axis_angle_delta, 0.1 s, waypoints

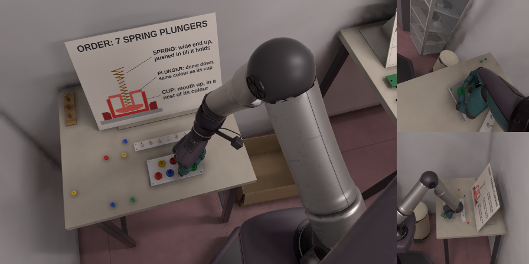R 343 274 10, 0 0 -100, -63 78 0, 6, tips 17 31 106, 18 60 108, 6 43 71, -10 40 63, -22 40 57. Base. Camera -7 271 898, 47 -3 -88, -10 -100 -2

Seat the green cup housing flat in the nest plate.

position: 0.0 0.0 0.1; gripper: 0.4; thumb: 0.0 0.0 0.0; index: 0.0 -0.2 -0.1; middle: 0.0 0.0 0.0; ring: -0.1 0.0 0.1; little: 0.0 0.0 0.0
base: 0.0 0.0 0.0
